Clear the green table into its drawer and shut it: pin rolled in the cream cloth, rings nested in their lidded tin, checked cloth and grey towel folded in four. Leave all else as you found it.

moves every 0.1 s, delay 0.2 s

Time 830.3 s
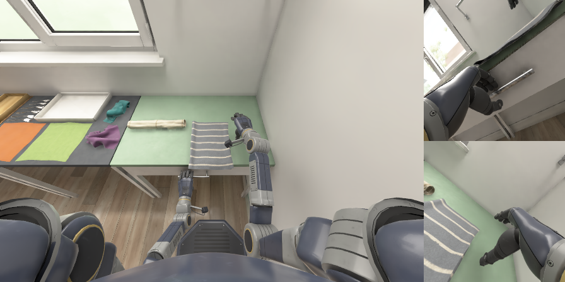C554 R532641372492587549486450586096t515488623i521604625m504606626r488607622l472604602e538631250 L471696327500567574499574433031t515476624i521430625m504430625r487429622l472427609e451628219 E500554

Lt500496500i500504500m500504500r500504500l501505500
Lt500499500i500501500m500501500r500503500
Lt501491497i500505499m500502499
Lt500500499i500501500m500500501
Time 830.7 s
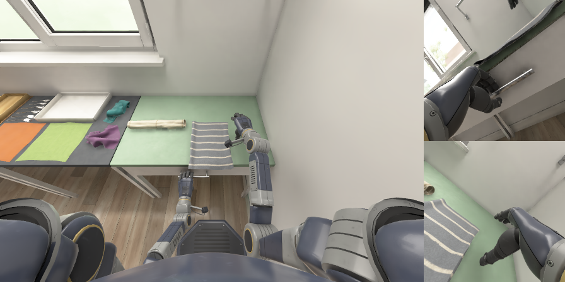C554 R532641372492587549486450586096t515488623i521604625m504606626r488607622l472604602e538631250 L471696327500567574499574433019t515470624i521436625m504436625r487436622l473435609e451628219 E500554

Lt501491498i500505499m500503500
Lt501484494i500509497m500505498
Lt499504502i500499501m500501500
Lt500501500i500499500m500501500r500506500l500505500
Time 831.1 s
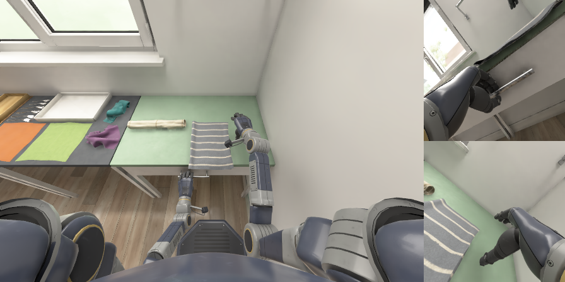C554 R532641372492587549486450586096t515488623i521604625m504606626r488607622l472604602e538631250 L471696327500567574499574433008t516463622i521440624m504439625r488437622l473435609e451628219 E500554

Lt501490497i499506498m500503499
Lt503475490i499514495m500508497r500506500l500506500
Lt503474489i499513495m500508497r501505498
Lr501506498
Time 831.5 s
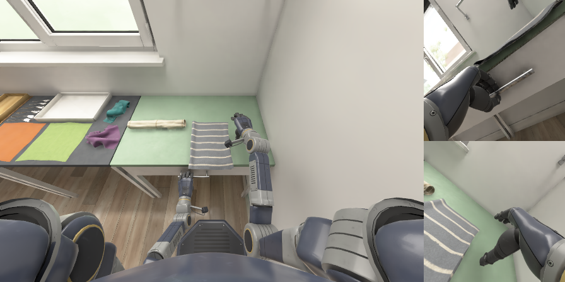C554 R532641372492587549486450586096t515488623i521604625m504606626r488607622l472604602e538631250 L471696327500567574499574433007t516463623i521441624m504441624r487441622l473440609e451628219 E500554

Li500513495
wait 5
B499500500
B498500500
B497500500
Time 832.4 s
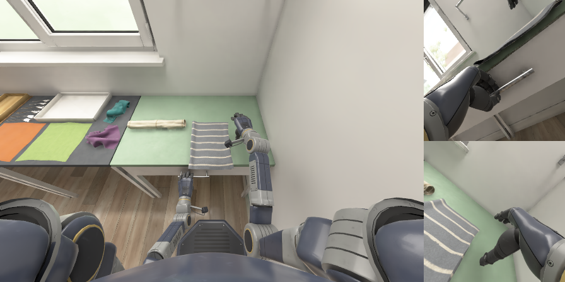C554 R532641372492587549486450586096t515488623i521604625m504606626r488607622l472604602e538631250 L471696327500567574499574433006t516463623i521442624m504442624r488441622l473442609e451628219 E500554

B496500500
B494500500
B494500500
B493500500
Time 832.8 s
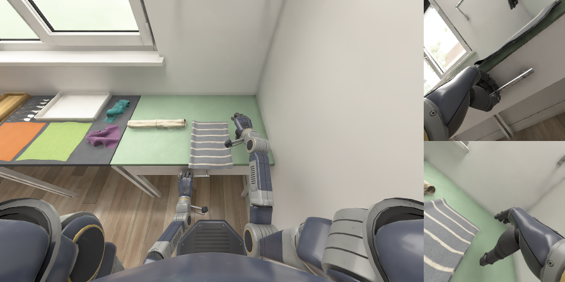C554 R532641372492587549486450586096t515488623i521604625m504606626r488607622l472604602e538631250 L471696327500567574499574433006t516463623i521442624m503441624r488441622l473442609e451628219 E500554

B493500500
B492500500
B491500500
B490500500
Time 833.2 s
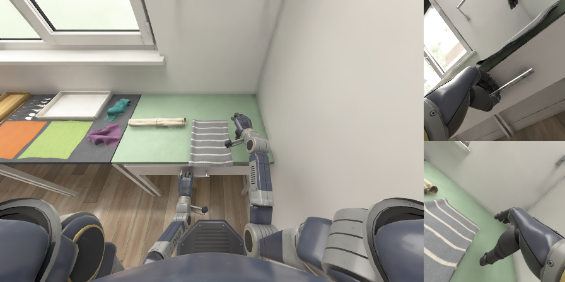C554 R532641372492587549486450586096t515488623i521604625m504606626r488607622l472604602e538631250 L471696327500567574499574433006t516463623i521442624m503441624r488441622l473442609e451628220 E500554

B489500500
B489500501
B488500501
B488500500
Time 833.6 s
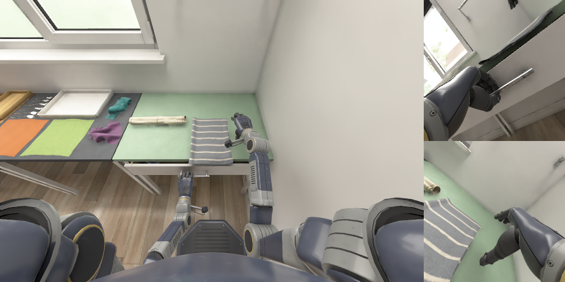C554 R532641372492587549486450586096t515488623i521604625m504606626r488607622l472604602e538631250 L471696327500567574499574433006t516463623i521442624m503441624r488441622l473442609e451628219 E500554

B487500500
B486500500
B486500500
B485500500
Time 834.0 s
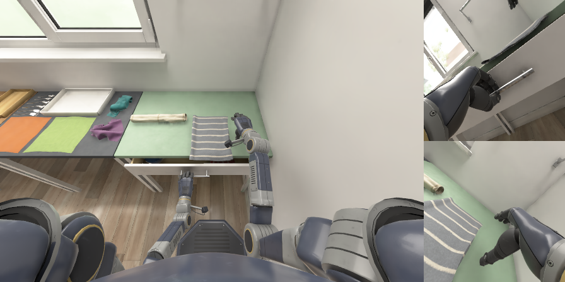C554 R532641372492587549486450586096t515488623i521604625m504606626r488607622l472604602e538631250 L471696327501567574499574433006t516463623i521442624m503441624r488441622l473442609e451628219 E500554

B485500500
B484500500
Lt502476489m501507497r500507497 B484500501
B484500501
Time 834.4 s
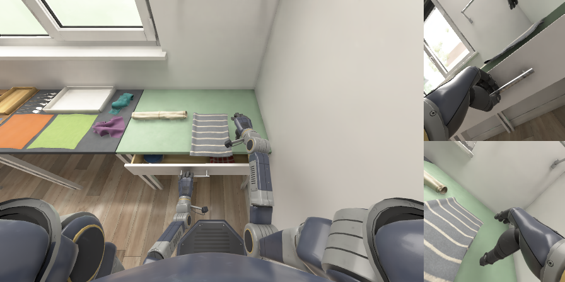C554 R532641372492587549486450586096t515488623i521604625m504606626r488607622l472604602e538631250 L471696327501567574499574433006t516463623i521442624m503441624r488441622l473442609e451628219 E500554

B484500500
B483500500
B483500500
B483500500
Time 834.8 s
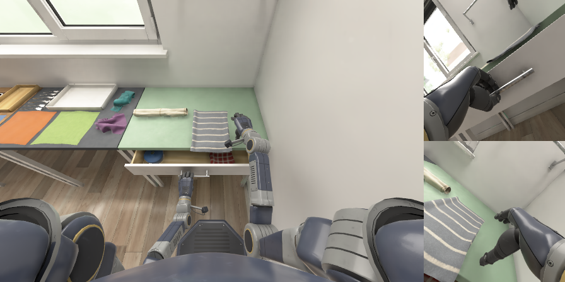C554 R532641372492587549486450586096t515488623i521604625m504606626r488607622l472604602e538631250 L471696327501567574499574433006t516463623i521442624m504441624r487441622l473442609e451628219 E500554

B483500500
B482500500
B482500500
B483500501
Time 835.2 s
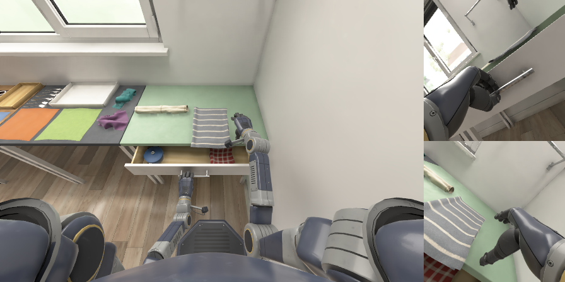C554 R532641372492587549486450586096t515488623i521604625m504606626r488607622l472604602e538631251 L471696327501567574499574433006t516463623i521442624m504441624r487441622l473442609e451628220 E500554

B483500501
B483500500
B483500500
B483500500
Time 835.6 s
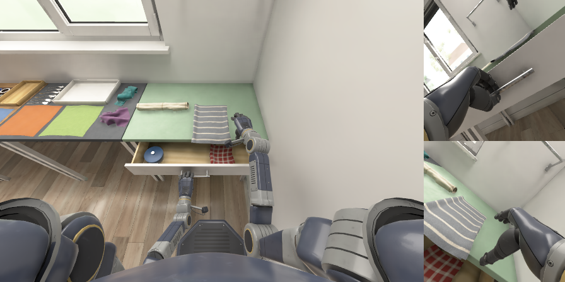C554 R532641372492587549486450586096t515488623i521604625m504606626r488607622l472604602e538631250 L471696327501567574499574433006t516463623i521442624m504441624r487441622l473442609e451628219 E500554

B484500500
B484500500
B484500501
B485500501
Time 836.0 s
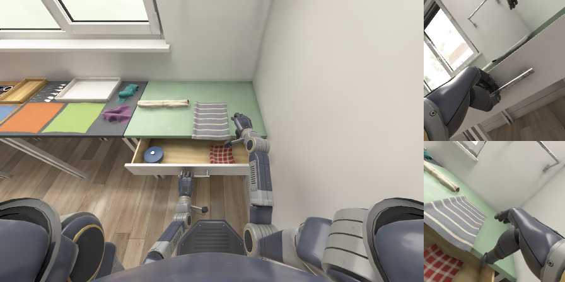C554 R532641372492587549486450586096t515488623i521604625m504606626r488607622l472604602e538631250 L471696327501567574499574433006t516463623i521442624m504441624r487441622l473442609e451628220 E500554

B485500500
B485500500
B486500500
B487500500
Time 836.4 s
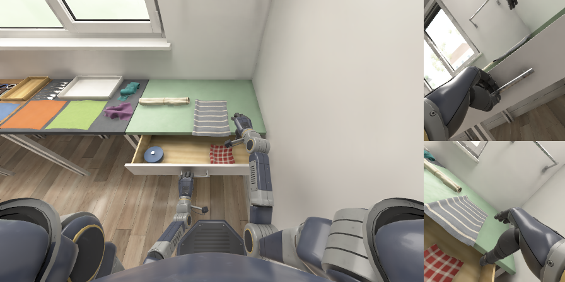C554 R532641372492587549486450586096t515488623i521604625m504606626r488607622l472604602e538631251 L471696327501567574499574433006t516463623i521442624m504441624r487441622l473442609e451628220 E500554

B488500500
B488500500
B488500500
B489500500
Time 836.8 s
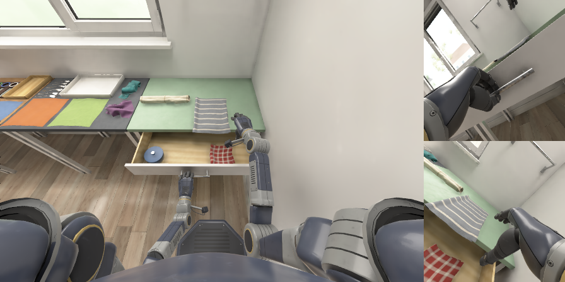C554 R532641372492587549486450586096t515488623i521604625m504606626r488607622l472604602e538631251 L471696327501567574499574433006t516463623i521442624m504441624r487441622l473442609e451629220 E500554

B490500500
B491500500
B492500501
B493500501
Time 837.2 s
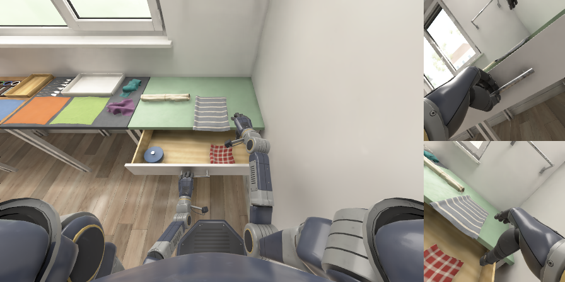C554 R532641372492587549486450586096t515488623i521604625m504606626r488607622l472604602e538631250 L471696327501567574499574433006t516463623i521442624m504441624r487441622l473442609e451629220 E500554

B493500500
B494500500
B495500500
B496500500
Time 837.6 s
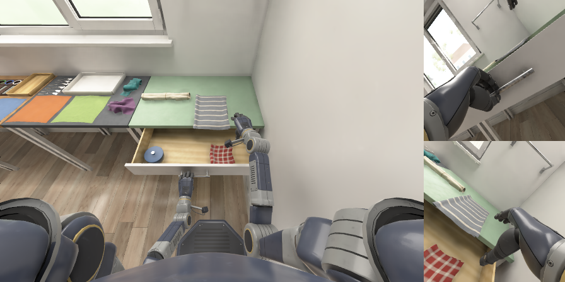C554 R531641372492587549486450586096t515488623i521604625m504606626r488607622l472604602e538631250 L471696327501567574499574433006t516463623i521442624m504441624r487441622l473442609e451628219 E500554

B496500500
hold
B499500500
hold
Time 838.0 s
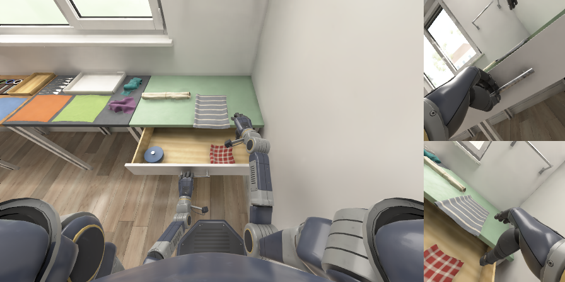C554 R531641372492587549486450586096t515488623i521604625m504606626r488607622l472604602e538631250 L471696327501567574499574433006t516463623i521442624m504441624r487441622l473442609e451628220 E500554

hold
hold
L500499499500500500500
Lt501476489r502508497
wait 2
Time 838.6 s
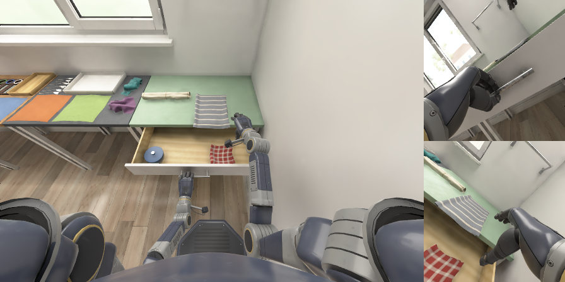C554 R532641372492587549486450586096t515488623i521604625m504606626r488607622l472604602e538631250 L472696327501567574498574433006t516463623i521442624m504442624r488442622l473442609e451628220 E500554

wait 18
L500499497
L500499496
L500500495
L500499494
L500499493
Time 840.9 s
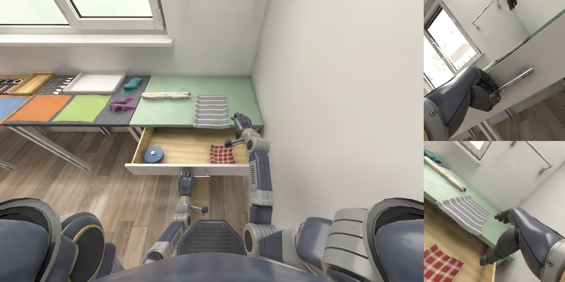C554 R532641372492587549486450586096t515488623i521604625m504606626r488607622l472604602e538631250 L471696327501567574498574433006t516463623i521442624m504442624r488442622l473442609e451628219 E500554

L500500494
hold
hold
hold
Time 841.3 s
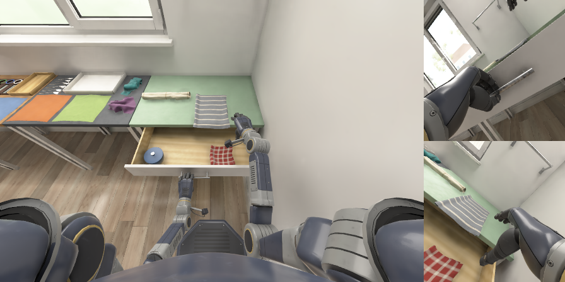C554 R532641372492587549486450586096t515488623i521604625m504606626r488607622l472604602e538631250 L471696325501567574498574433006t516463623i521442624m504442624r488442622l473442609e451628218 E500554

Lt502480492i499510497m500505499r500506497
Lt500492498i500504499m500502500r500502499
Lt500501500i500499500m500499500r500499500l500499500
Lt500502500i500498500m500498499r501498500l500498500
Lt500503499i500497499m500497499r500497500l500496500
Lt500502500r500498500
L500499499i500499500
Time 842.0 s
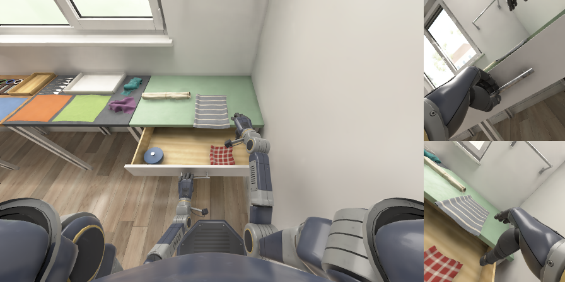C554 R532641372492587549486450586096t515488623i521604625m504606626r488607622l472604602e538631250 L471696325501567574498574433011t516465623i521439625m504439625r488439622l473440609e451628218 E500554

L500499499
Lt500505500i500496500m500496500r500494500l500494500
Lt500510501i500492501m500492501r500490500l500488500
Lm500492501l500490500
Ll500494500
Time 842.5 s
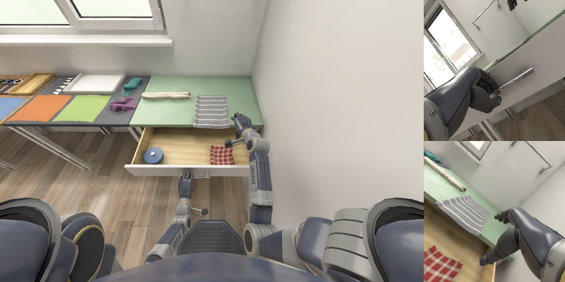C554 R532641372492587549486450586096t515488623i521604625m504606626r488607622l472604602e538631250 L471696325501567574499574433018t516469623i521436624m504436624r488435622l472435609e451628218 E500554

Lt500503500i500498500
hold
Lt500502500i500498500m500499500r500499499l500498500
hold
Lm500499500
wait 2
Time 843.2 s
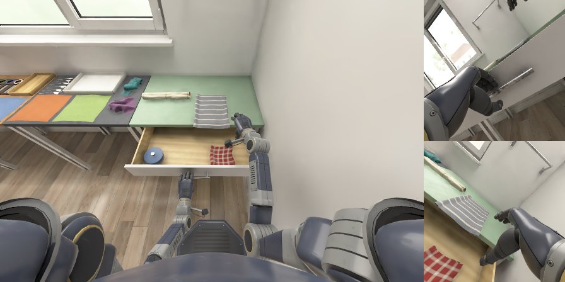C554 R532641372492587549486450586096t515488623i521604625m504606626r488607622l472604602e538631250 L471696325501567574499574433035t515478624i521428625m504428625r488427621l472425610e451628218 E500554

hold
R501501490501499500500t500501501i500501500m500499500r500499500 L500499493
R503502480502498500500t500502501i500499500m500497500r500497500l500498501 L500498487
R504503476503498501500 L500498484
R503502476503498501500t500503501i500498501m500497500r500497500l500498501 L500497485
R502503477502497501500t500504501i500497501m500499500l500499501 L501494486
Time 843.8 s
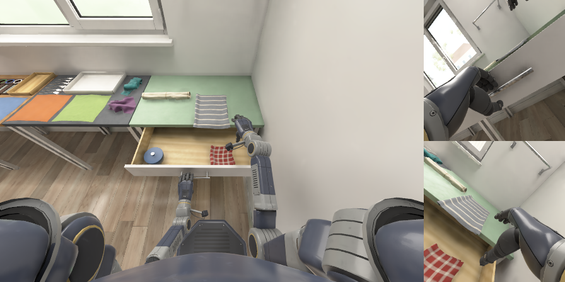C554 R532642367491586551484449584096t515489623i521603625m504605626r488605622l472603603e547633243 L471696321501567574499574433035t515478624i521428625m504428625r488427621l472425610e452627214 E500554

R502503478502497501500t500503501m500498500r500498500 L501490488500501499500t500503500i500498500m500497500r500498500l500498500
R504504478502498501500t500504501i500497501m500499500l500498501 L502485490499503499500
R503503477502498501500t500509502i500495501m500498500r500498500l500497501 L503479492498504500500t500504500i500496500m500496500r500496500l500496500
R503503477502498500500t499500500i500501500m500501500l500498501 L503474493498505501500
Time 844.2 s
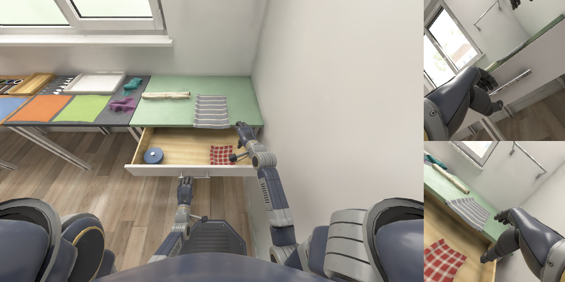C554 R533643357488584553482445582093t515493625i521600626m504602626r488602622l472602604e562631233 L472693316502567574498574433038t515479624i521427625m504426625r488426621l472424610e451623208 E500554

R503503477502498500500t500504501i500499500m500499500r500497500l500499501 L504472493498505501500t500504500i500496500m500497500r500496500l500496500
R503503477502497501500t500497499i500501499m500497500 L505471495498505500500
R503503477502497501500t501500500i500501500m500499500r500497500l500498501 L506471497497505500500t500504500i500497500m500497500r500497500l500497500
R503504478502498500500t500506501i500498501m500498500 L509472499497506500500t500504500i500496500m500496500r500497500l500497500
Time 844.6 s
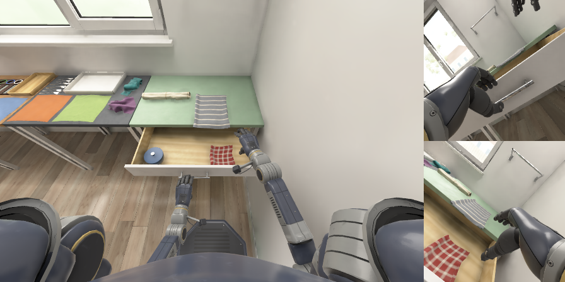C554 R535645349486582555480443580089t515496625i521599626m504602626r488600622l472600605e570629227 L473683314506570571493572431044t515483624i521423625m504423625r488423621l472421610e449619202 E500554

R501499500500500500500t500500499i500499500m500501500 L499506499501499500500
Rt500503500i500497500m500498500
Rt500508501i500496500m500496500
Rt500514502i500495500m500495500 L501499500
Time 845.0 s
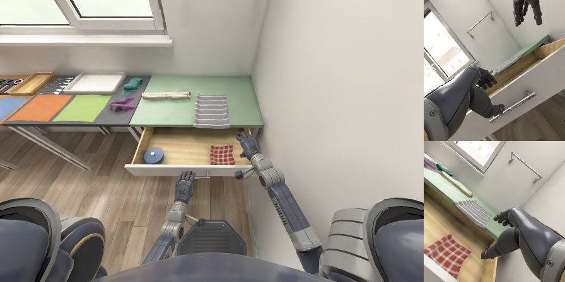C554 R535645346485581556479442579083t515500626i521597627m504600626r488597622l472598606e574627224 L475676313509572569490570429053t515487624i522419625m504419626r488419621l472417610e447616198 E500554

Ri500497499m500496500
Rt500508500
Rt500505500i500501499m500498500
Rt500486497i501508498m500501500r500498500l500499501 Lt500501500i499499500m500499500r500498500l500499500
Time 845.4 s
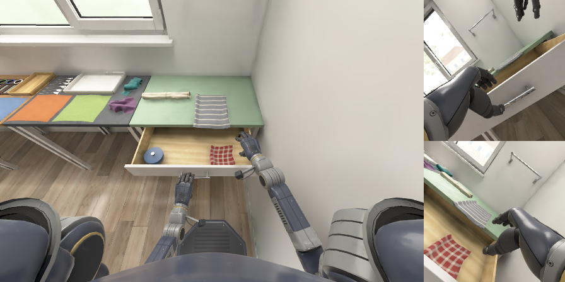C554 R535645346485581556479442579064t515512627i520588628m504595625r488597622l472598606e574627224 L475678313508571570491571430054t515488624i522418625m504419626r488419621l472416610e448617199 E500554

R497499503t500486497i501505498m500498500r500496500 L502492499499502500500t500509500i499492500m500491500r500491500l501494499
R493498508l500497501 L504480499498505500500t500501500i500499500m500499500r500499500l501496500
R491497511t500495499i500502499m500500499l500498501 L506473500497506501500t500504500i500496500m500496500r500496500l500496499
R490497512t499500500i500499500m500499500 L508472501497506501500l500499500
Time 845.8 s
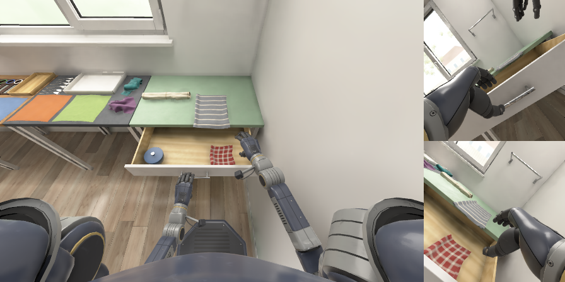C554 R534645346484581556479442579075t515504625i521593626m504594626r488595622l472596606e573627224 L475677313509571570490570429058t515490624i521416625m504416626r488416621l472414609e447617198 E500554

R490497512501500500500t500501500 L511474503497506500500t500504500i500496500m500496500r500496500l500497499
R490497512 L516475506498506500500t500501500i500499500m500499500r500499500l500499500
R491497512 L520476508499507500500t500503500i500497500m500497500r500497500l500498499
R491497512 L522477510499507500500t500501500i500499500m500499500r500499500l500499500
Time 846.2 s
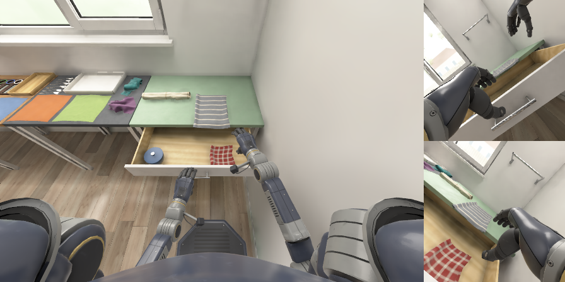C554 R530644352484581556479441578077t515501624i521593625m504593625r488593622l472594607e568630230 L479666314515575565483567427066t515494624i521412625m504412626r488412621l472410609e443614195 E500554

R491497512 L523478511499506500500t500504500i500496500m500496500r500496500l500497499
R490496511 L522478511499506500500
R493498507 L516484507499505500500i500498500
hold
